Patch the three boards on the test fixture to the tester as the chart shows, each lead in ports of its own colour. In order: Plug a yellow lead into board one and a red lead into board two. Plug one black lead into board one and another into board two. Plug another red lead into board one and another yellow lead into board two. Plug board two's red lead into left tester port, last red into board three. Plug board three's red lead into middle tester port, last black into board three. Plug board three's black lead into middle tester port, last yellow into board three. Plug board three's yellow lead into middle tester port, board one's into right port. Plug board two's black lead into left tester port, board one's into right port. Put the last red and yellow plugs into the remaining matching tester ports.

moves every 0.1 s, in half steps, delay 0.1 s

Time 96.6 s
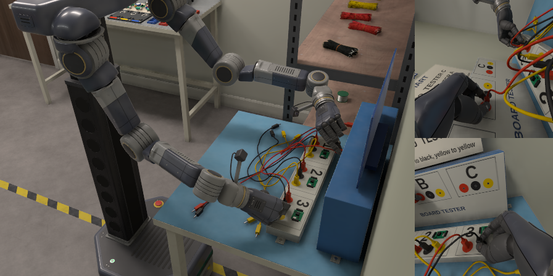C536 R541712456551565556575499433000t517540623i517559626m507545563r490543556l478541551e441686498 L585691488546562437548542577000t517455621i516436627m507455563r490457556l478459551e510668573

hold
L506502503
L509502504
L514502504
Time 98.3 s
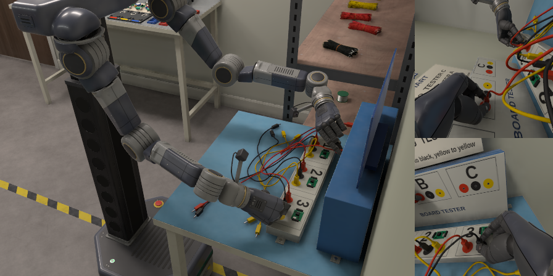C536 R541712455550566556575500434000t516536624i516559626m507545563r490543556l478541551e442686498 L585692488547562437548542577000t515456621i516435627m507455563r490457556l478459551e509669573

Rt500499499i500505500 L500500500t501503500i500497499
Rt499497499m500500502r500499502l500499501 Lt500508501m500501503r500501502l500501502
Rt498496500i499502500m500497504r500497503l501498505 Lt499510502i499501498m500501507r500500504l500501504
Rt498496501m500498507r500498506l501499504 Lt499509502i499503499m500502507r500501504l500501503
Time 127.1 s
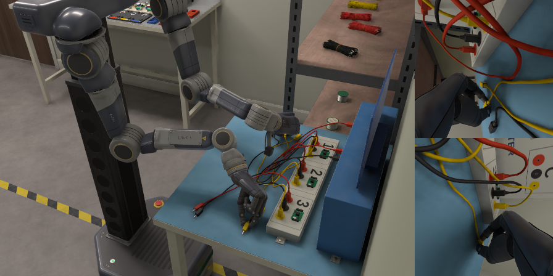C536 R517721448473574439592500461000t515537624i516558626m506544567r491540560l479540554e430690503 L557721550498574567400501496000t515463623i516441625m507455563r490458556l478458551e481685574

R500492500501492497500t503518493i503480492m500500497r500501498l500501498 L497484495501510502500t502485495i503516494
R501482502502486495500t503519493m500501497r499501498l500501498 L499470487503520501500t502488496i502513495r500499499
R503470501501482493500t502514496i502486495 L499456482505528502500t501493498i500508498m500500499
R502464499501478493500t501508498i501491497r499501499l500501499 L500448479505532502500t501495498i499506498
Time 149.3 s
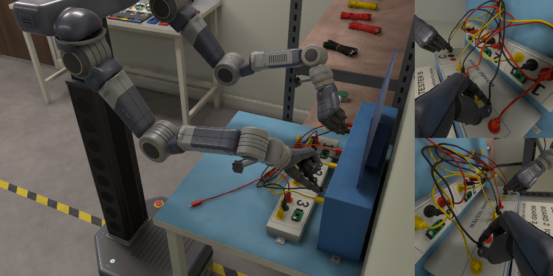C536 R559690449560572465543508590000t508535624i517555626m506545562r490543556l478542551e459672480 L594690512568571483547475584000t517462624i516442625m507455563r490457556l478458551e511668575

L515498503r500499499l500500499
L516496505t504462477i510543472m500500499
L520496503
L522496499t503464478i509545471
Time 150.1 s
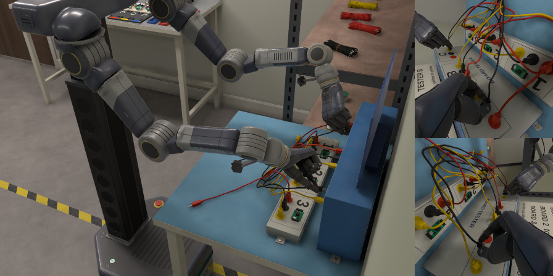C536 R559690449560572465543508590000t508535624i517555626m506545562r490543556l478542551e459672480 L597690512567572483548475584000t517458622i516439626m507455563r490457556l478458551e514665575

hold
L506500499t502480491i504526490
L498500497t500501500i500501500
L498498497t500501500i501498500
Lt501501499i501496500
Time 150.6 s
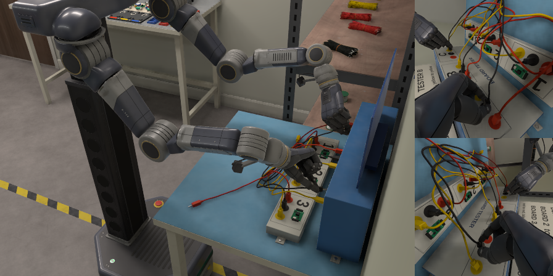C536 R560690449560572465543508590000t508535624i517555625m506545562r490543556l478542551e459672480 L597690511568571483548475584000t517461623i515439626m507455563r490457556l478458551e513666575

Lt500502500i500496500
Lt499502500i500497500
Li500500499
Lt499501499i500502500
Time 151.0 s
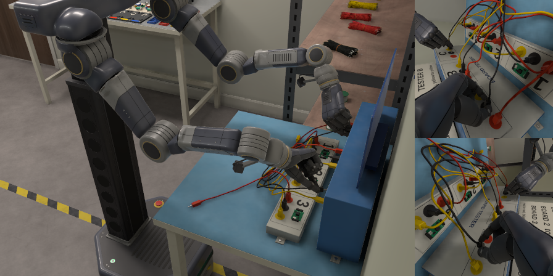C536 R560690449560572465543508590000t508535624i517555625m506545562r490543556l478542551e459672480 L597690511568571483547475584003t518463623i516434626m507455563r490457556l478458551e513666575

hold
hold
L497500502t500499500
Lt500503501m500501503r500502502l501501502
Lm500501505r500502503l501502502
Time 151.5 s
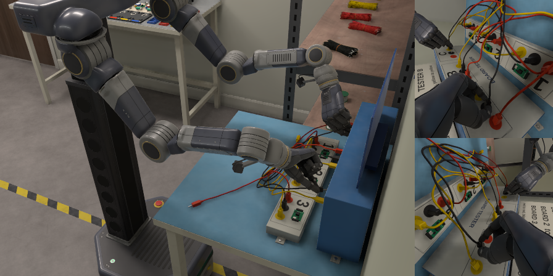C536 R559690449560572465543508590000t508535624i517555625m506545562r490543556l478542551e458672480 L597690511568571483547475584003t517464622i516436626m507455563r490457556l478458551e513666575

Lt499504501r500502503l501502502
Lt499503501i499500500m500500505r500502503l501502503
Lt499503501m500500505r500502503l500501505
R498500501499504498500 Lm500500505r500502503l500500504
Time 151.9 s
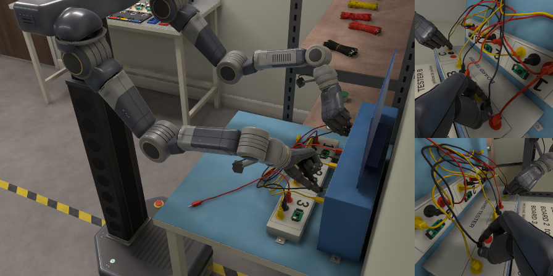C536 R559690449560572465543508590000t508535624i517555625m506545562r490543556l478542551e458672480 L597690511568571483547475584007t516468624i516436626m507457569r490460560l479461554e512666575

R501500502498510497500 Lm500501503r500500502
R501500502498518497500 Lt499501500m499500502r500500502l501500502
R501502502498526497500 Lm499500502r500500502
R502502503497524495500 Lr500500502l501500502
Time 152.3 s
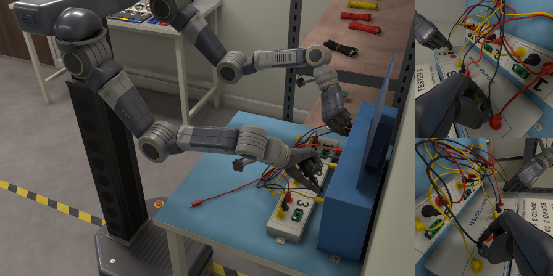C536 R560691449558571459550508586000t508535624i517555625m506545562r490543556l478542551e457674482 L597690511568571483547475584008t516469624i515436626m507457573r490461563l478461558e512666575

R503500501498516497500
R506498499499508498500 Lr500499501
R509498495 Lr500499501
R507498496 Lr500499501
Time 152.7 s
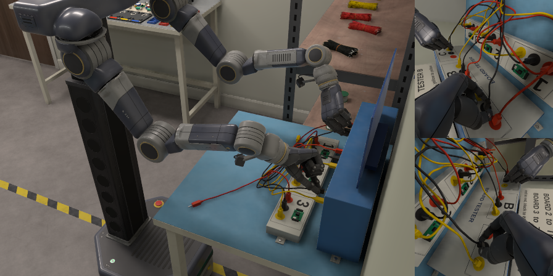C536 R561691448554569451561508579000t508535624i517555625m506545562r490543556l478542551e456676485 L597690511568571483547475584008t515470624i515436626m506457574r490460565l479461560e512666575

R503498498
Rt502513496i501489496
Rt502515495i502487495
Rt502517494i502485494
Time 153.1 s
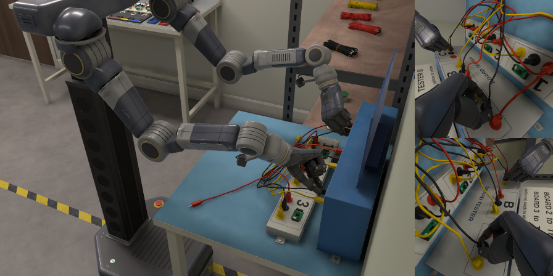C536 R562691448554569451561508579000t509534625i517554625m506545562r490543556l478542551e457675484 L597690511568571483547475584008t515470624i515436626m506457574r490460566l479461560e512666575

Rt502519493i503482493
R503498498500496500500t503521493i504481492
R506498499500490500500
R508500498500488500500t503519494
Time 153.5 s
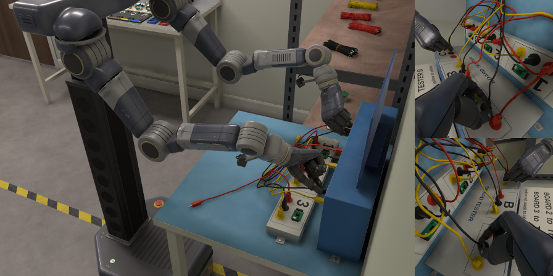C536 R562691448554569452560508579000t506535624i516553625m506545562r490543556l478542551e457675484 L597690511568571483547475584008t515470624i515436626m506457574r490460566l479461560e513666575

R511500499500488500500t503519493
R511500499500488500500
R511500499500490500500
R511500499500492500500
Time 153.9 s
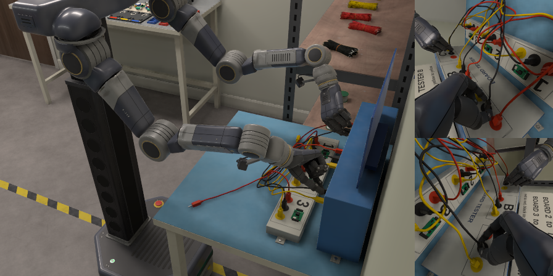C536 R563691448557569456554508584000t507534624i516552625m506545562r490543556l478542551e458673482 L596690511568571483547474584008t515470624i515436626m506457574r490460566l479461560e513666575

hold
hold
R503498496500492500500t501516496i502487495
R494496494501484502500t500505499i501496499
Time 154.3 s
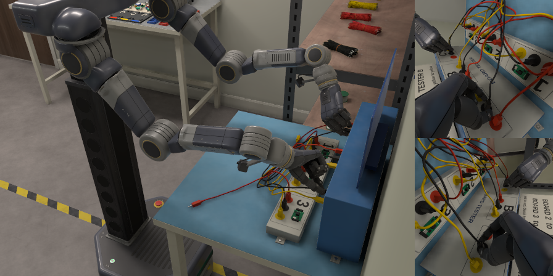C536 R563691448558570458551508585000t507534624i517552625m506545562r490543556l478542551e459672481 L596690511568571483547474584008t515470624i515436626m506457574r490460566l479461560e513666575

R496496493t500499500i500501500
Rt500497500i500501499
Rt500496500i500502499
R497496499t500495500i499503500
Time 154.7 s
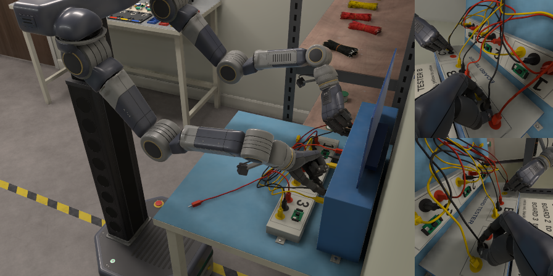C536 R563691447560571463545509589003t507532624i516555625m506545562r490543556l478542551e460671479 L597690511568571483547475584008t515470624i515436626m506457574r490460566l479461560e513666575

Rt504496500i499508500m500499505r500500503l501498502
Rt506499501i499509500m500499504r500499504l500499503
Rt506501501i499507500m500499508r500498507l500498506
Rt504502500i499502500m500500505r500499504l500500504
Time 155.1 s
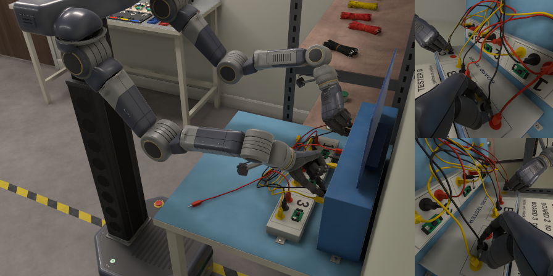C536 R563691447560570463545508589010t510528624i516562625m506544566r490542558l478540553e460671479 L597690511568571483547475584008t515470624i515436626m506457574r490460566l479461560e512666575

Ri500499500r500500504l500500502
R497498502m500500502r500500502l500500502
Rt501500500m500500502r500500502
Rm500500502r500500502
Rm500500502l501500501
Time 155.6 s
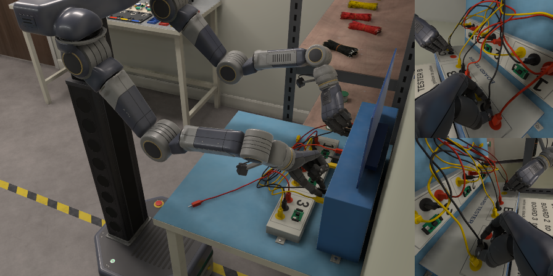C536 R562690447560570463545508589008t515530624i515564625m506544573r490541565l478540559e459671479 L597690511568571483547475584008t515470624i515436626m506457574r490460566l479461560e512666575

Rm500500502r500499501
R499498503495498503500t500504500i500496500l501499501
R500498504484500509500
R498500505476500511500t500504500i500495500
R498500505475500512500t500504500i500495500
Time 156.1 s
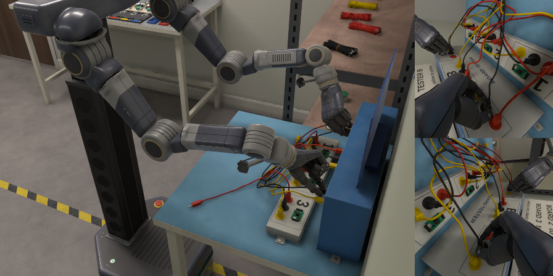C536 R562691447558570457544517588004t515533624i516561625m506544574r490540566l479539559e460670479 L597690511568571483547475584008t515470624i515436626m506457574r490460566l479461560e512666575

R498500505483500510500t500499500i500495500
Rt500501500i500498500
R498498501498500501500t501508498i501493498m500500499r500500499l500500499
Rt501516495i502488495m500500497r500500497l500500498
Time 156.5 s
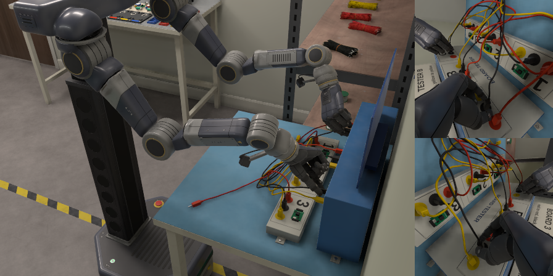C536 R562691447554568450543529586002t515534625i516557626m506544574r490540566l479539559e461670480 L597690511568571483547475584008t515470624i515436626m506457574r490460566l479461560e512666575

Rt502520493i503483493l501500497
Rt502518493m500500497r500500497
Rt502519493i503482493m500500497r500500497l501501497
R498498501t504529487i506472486m500500497r500500497
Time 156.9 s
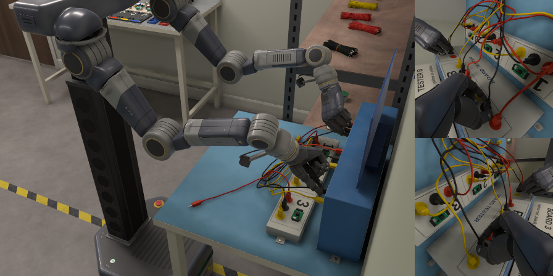C536 R563691447554568450543529586000t515536624i516557625m507544570r490540562l479539556e461670480 L597690511568571483547475584008t515470624i515436626m506457574r490460566l479461560e512666575

R499498498t506541477i509461475m500500497r500500497l500500498
R502498495t506542476i509460474m500500497r500500497l500500498
R505498493i509460473m500500497l500500498
R508498489m500500497r500501498l500501498
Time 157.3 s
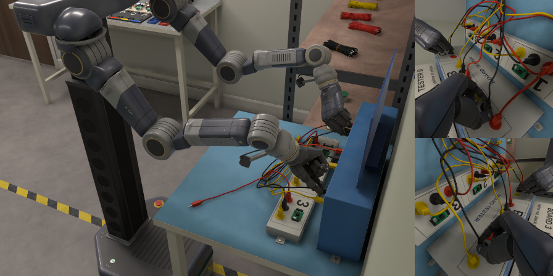C536 R563691447554568450543529586000t515537624i516557625m507544567r490540559l479540553e461670479 L597690511568571483547475584008t515470624i515436626m506457574r490460566l479461560e512666575

R510496485m500500497
R515496485 L500500500
R518496483t506539477m500501498r499501499l500501499
R516496484i509457472
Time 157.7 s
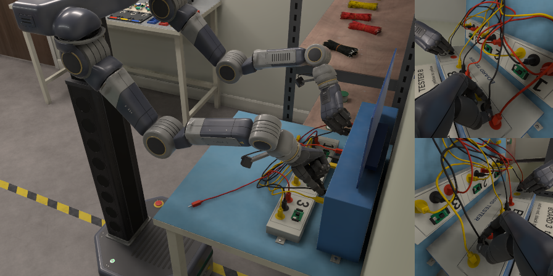C536 R564691446553569451542529586000t515539623i516559626m507544564r491541558l479540552e462668478 L596690511568571483547475584008t515470624i515436626m506457574r490460566l479461560e512666575

hold
Rt505538477i509457472r500501499
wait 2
R505498497t502521491i504475490
R501498506t500499500i500499500
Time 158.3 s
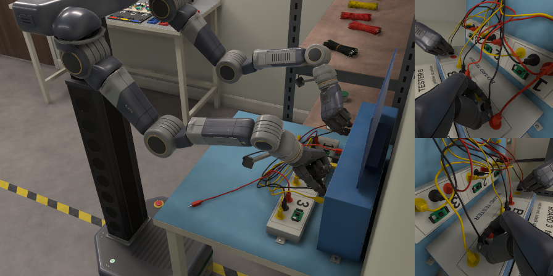C536 R564691446553569451542529586000t516540623i516559626m507545563r490542556l478541551e463667478 L596690511568571483547475584008t515470624i515436626m506457574r490460566l479461560e513666575

R501498506t500499500i500502500
Rt500499499i500503500
R499498503t500499499i500504500
Rt499496500i499504500m500500502r500499502l500499502
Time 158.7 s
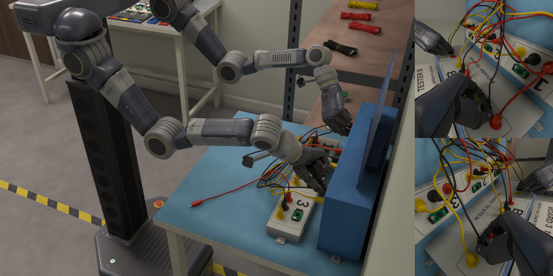C536 R564691446554568450543529586001t516536623i516561626m507545563r490542556l478541551e462668479 L597690511568571483547475584008t515470624i515436626m506457574r490460566l479461560e513666575

Rt499494501i500502500m500497504r500497503l501497503
Rt499494501m500500505r500499506l500498505
R495498503t499497501m500498506r500500504 L497496502
R486486512i499499500m499500507r500500503l500500502 L489488504
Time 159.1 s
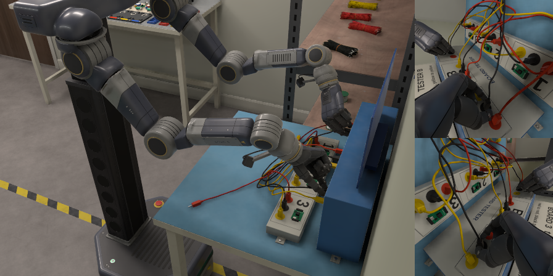C536 R564691447554568450543529586009t515530624i516564626m507544567r490540561l478539555e462669479 L597690511568571483547475584008t515470624i515436626m506457574r490460566l479461560e512667575

R475474521500502500500r500500502l501500502 L479480507
R462474526501512497500t500501500r500500502 L468476513500494500500
R453486526501524497500m500501502r500500502l501500502 L465478519497486499500
R451496523500530496500r500500502l500500502 L466488521496480500500
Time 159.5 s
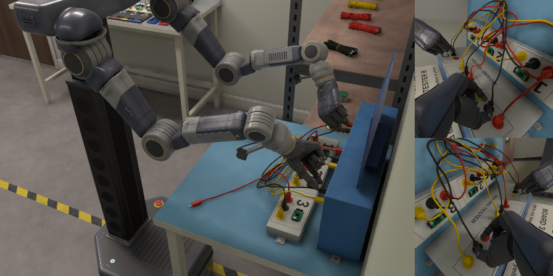C536 R558687451551568447549528583008t515530624i515564626m506543573r490540564l479539558e457675483 L592686513569571485544475586008t515470624i515436626m506457574r490460566l479461560e509671577

R453502519502534495500r500500502 L471496523496476500500
R456506515502536495500 L477502524496474497500
R455506514502536495500 L479506523496474497500
R456508515500534496500 L479506523495474498500
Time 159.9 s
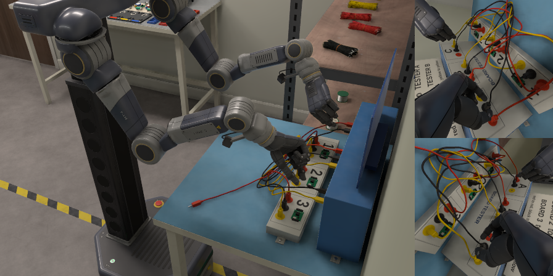C536 R549687454541566437567525570008t515530624i515563626m506544574r490540566l478539559e450681488 L587686518571570494530477593008t515470624i515436626m506457574r490460566l479461560e503676578

R456508515500534496500 L477504524495474498500
R456508515502536495500 L477504524495472498500
R456508515501536493500 L479504523497472499500
R455510514501536493500 L478506522497474499500
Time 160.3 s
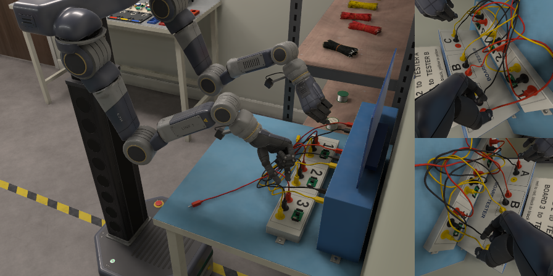C536 R539689457525566429584522550008t515530624i515563626m506544574r490540566l478539559e442686494 L582687524572569506510481598008t515470624i515436626m506457574r490460566l479461560e495682581

R457512513502536495500 L478506522495474498500
R458514512502536495500 L480508522495472498500
R459516513500536496500 L482508521496472497500
R459516513500534496500 L481510520496474497500
